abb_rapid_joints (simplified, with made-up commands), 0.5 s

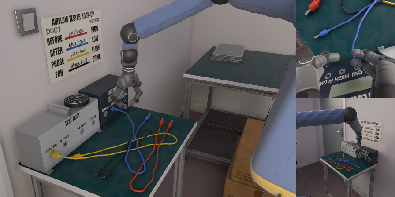R joints 98 26 -121 84 -61 8 68, 878 -163 85, 5 2 -100, 16 99 2, 30, tips 0 -27 159, 15 25 160, -15 26 160. Torso joints 754. Camera 17 696 685, 59 -69 -42, -76 -65 1
MoveAbsJ [97.9,25.6,-120.7,84.1,-61.3,7.6,68.3], v10, fine, tool0;
g_MoveTo 29.6;
Set_thumb [0.0,-26.8,158.7];
Set_index [15.2,24.9,159.7];
Set_middle [-15.2,25.7,159.9];
Set_torso [753.8];

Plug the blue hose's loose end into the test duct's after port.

MoveAbsJ [96.2,32.4,-116.2,90.9,-66.5,1.6,101.9], v150, fine, tool0;
g_MoveTo 29.1;
Set_thumb [0.0,-27.3,158.6];
Set_index [15.2,24.9,159.6];
Set_middle [-15.2,24.7,160.0];
Set_torso [751.9];
